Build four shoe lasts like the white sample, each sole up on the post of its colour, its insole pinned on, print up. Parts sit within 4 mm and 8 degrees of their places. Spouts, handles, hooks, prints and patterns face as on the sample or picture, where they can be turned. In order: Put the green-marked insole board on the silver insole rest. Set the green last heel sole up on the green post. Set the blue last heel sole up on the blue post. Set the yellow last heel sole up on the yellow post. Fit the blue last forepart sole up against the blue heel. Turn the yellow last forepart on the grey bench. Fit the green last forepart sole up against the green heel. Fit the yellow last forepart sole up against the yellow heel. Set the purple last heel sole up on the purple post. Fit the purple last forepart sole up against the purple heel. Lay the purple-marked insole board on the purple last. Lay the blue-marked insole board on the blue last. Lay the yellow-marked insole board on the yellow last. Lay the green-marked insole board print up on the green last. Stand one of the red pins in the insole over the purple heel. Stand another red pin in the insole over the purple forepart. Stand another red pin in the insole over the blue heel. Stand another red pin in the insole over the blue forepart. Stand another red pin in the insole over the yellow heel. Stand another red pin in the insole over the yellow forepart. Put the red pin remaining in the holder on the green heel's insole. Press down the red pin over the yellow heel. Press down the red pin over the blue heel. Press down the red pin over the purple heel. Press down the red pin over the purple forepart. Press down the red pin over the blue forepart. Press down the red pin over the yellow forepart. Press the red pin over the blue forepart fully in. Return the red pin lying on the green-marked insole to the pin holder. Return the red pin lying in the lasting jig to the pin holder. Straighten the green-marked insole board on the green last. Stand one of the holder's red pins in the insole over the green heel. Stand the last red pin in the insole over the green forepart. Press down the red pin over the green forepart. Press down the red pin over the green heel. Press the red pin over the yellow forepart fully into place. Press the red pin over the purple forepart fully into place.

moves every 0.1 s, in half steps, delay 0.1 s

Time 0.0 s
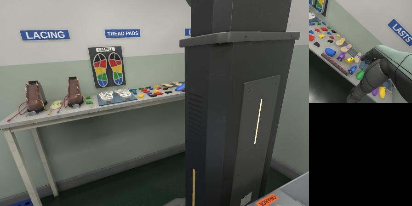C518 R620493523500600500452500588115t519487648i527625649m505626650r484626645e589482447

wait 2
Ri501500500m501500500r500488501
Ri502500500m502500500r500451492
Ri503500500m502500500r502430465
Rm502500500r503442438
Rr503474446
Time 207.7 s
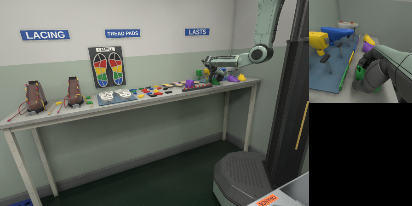C518 R630568587495586551597493522038t521528648i531581649m508589649r487549575e654513478

R485480494491484479500t501513495i499490498m500489498r500501497
R479486493486476470500t501510497i499489498m500492499r500501497
R480490494488476471500t497481508i502509504m501510506r500499507
R488496496493488483500t498484507i501506503m501508506
Rt498490506i501502502m501503505
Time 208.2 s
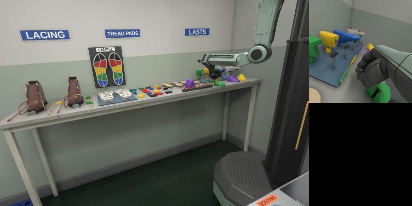C518 R627563585504590544591478536000t521555642i529566647m507566644r487549571e653513479

Rt500501502m500497502
R500500500500500500500t500505501i500495500m500495500
Rt500506500i500495500m500494499
Rt500506500i500495500m500494500
Rt500501500i500499500m500499500
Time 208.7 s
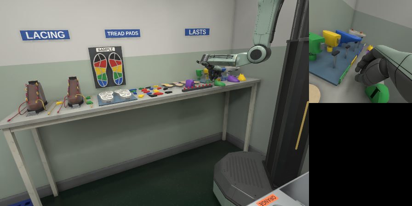C518 R626563585508590542588474539006t519544649i531568650m508571650r487548579e652513480

R501494498497496501500t500493500i500506500m500504500
R503486495495492502500t500489500i500510500m500508500
R505472487489484503500t500488500i500512500m500510500
R507458479486472506500t500488500i500511500m500511500
R509456473479462509500t500488500i500511500m500511500
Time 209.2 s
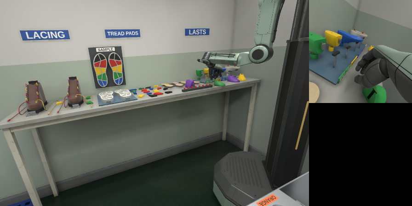C518 R626560583504592538586477547017t519538649i531574650m508574650r487548579e654513477

R511462470475456509500t500488500i500511500m500511500
R510478469473454508500t500489500i500511500m500511500
R508496468472452510500t500491500i500509500m500509500
R507508470473454508500
R507520474477460509500
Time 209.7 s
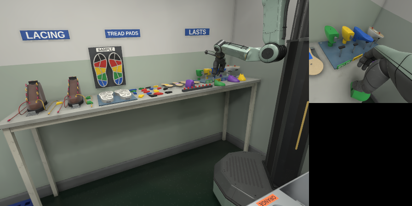C518 R628552574484598512560500580052t519521649i531592650m508592650r487548579e661512465

R506524480483468507500
R503520486488480505500
R502512492492490503500
hold
hold
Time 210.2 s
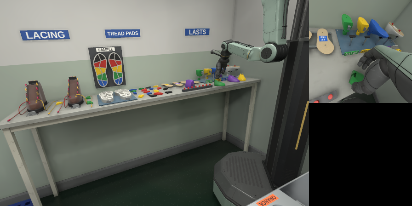C518 R629557568478597492537516591056t519518649i531594650m508594650r487548579e659512462

hold
R500510500
R500522500
R500530500
R500532500t500504500i500498500m500498500
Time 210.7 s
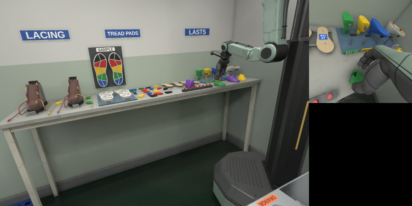C518 R629559568478597492537516591056t519518649i531594650m508594650r487548579e659512462

R500526500501498498500t500508500i500495500m500495500
R500516500m500495500
R500506500500500500500t500505500i500495500m500495500
Rt500504500i500495500m500499500
Rt500500499i500495500
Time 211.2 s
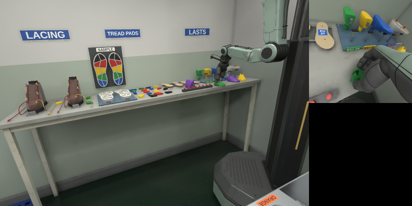C518 R629565568478597492537516592044t519526649i531589650m508589650r487548579e659512461

Ri500495500
Rt500499500i500498500
Rt500505500m500498500
Rt501510499i500498499m500496499r500501497
Rr500500496
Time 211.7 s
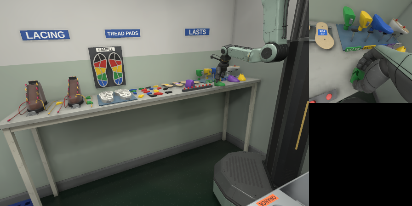C518 R629565568478597492537516592042t519525649i531584650m508589650r487548579e659512461

R500502500i500497500m500495499
Rt500506499m500496499r500500497
Ri499497500r500500497
Rr500500497
Rr500501497
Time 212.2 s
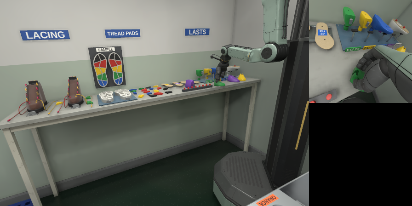C518 R629565568478597492537516592039t520527649i531584650m509588650r487548574e659512461

R504502500500506500500
R508502502500516500500
R515502506500528500500
R522502509500540500500
R528502510498548499500
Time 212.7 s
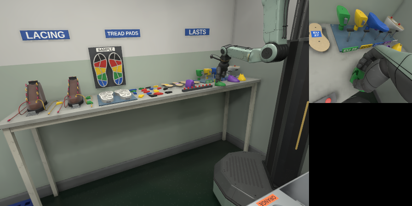C518 R630565569477597495547515587039t520527649i530584650m509587649r487549571e659512461

R533502510498554499500
R535504511500556500500
R533504510500556500500
R534502509498556499500
R534502509498554499500
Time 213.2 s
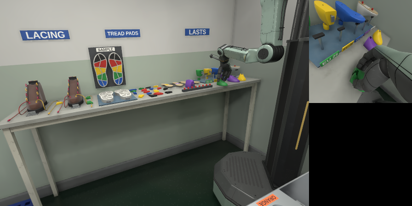C518 R639565572477597507583515554039t520527649i530583650m508587649r487549571e658513468

R536504510500554500500
R537504508500556500500
R536502505498556499500
R534502504498554499500
R531504505498550499500
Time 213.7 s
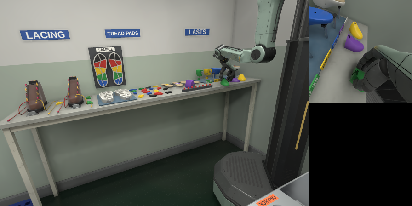C518 R649565575484597517599516505039t520527649i530583650m508586649r487549571e654513478

R529502504498544499500t499507499i500498499m500499500r500501499
R521502502498534499500
R513504500500520500500
R506504501500508500500
hold
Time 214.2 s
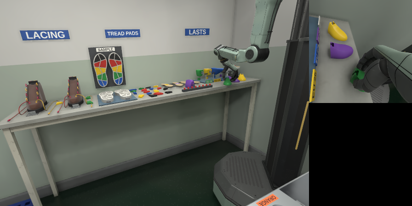C518 R655565576491597521594516470038t519527649i530583650m509587649r487550570e652513486

hold
R500504500500500500500
hold
R500500500
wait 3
R500500500
Rt501506499i500497500m499497500
hold
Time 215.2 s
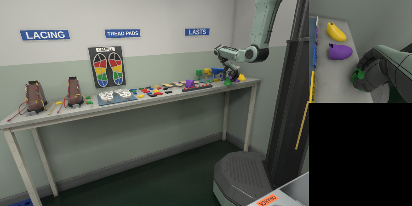C518 R656565576491597521594515469038t519528649i530584650m509587650r487550570e652513486

hold
hold
Rt500503500i500499500m500499500
Rt499500500i500501500m500501500
Rt500499500
